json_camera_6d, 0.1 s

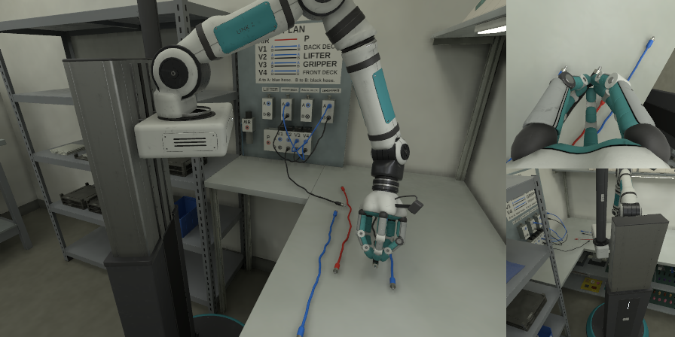R 296 204 663, -19 97 -14, -77 -6 63, 11, tips 0 -13 147, 12 -4 147, 8 10 147, -8 12 148, -13 -6 147. Base. Camera 530, -2 -93 -37
{"arm": {"position": [0.296, 0.204, 0.663], "rotation": [-0.609, -0.226, -0.761, -0.770, -0.063, 0.635], "gripper": 0.011, "thumb": [0.000, -0.013, 0.147], "index": [0.012, -0.004, 0.147], "middle": [0.008, 0.010, 0.147], "ring": [-0.008, 0.012, 0.148], "little": [-0.013, -0.006, 0.147]}, "base": [0.000, 0.000, 0.000]}

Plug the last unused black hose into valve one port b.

{"arm": {"position": [0.297, 0.200, 0.665], "rotation": [-0.603, -0.225, -0.765, -0.775, -0.060, 0.628], "gripper": 0.009, "thumb": [0.000, -0.013, 0.147], "index": [0.012, -0.004, 0.147], "middle": [0.007, 0.010, 0.147], "ring": [-0.008, 0.008, 0.146], "little": [-0.012, -0.002, 0.147]}, "base": [0.000, 0.000, 0.000]}
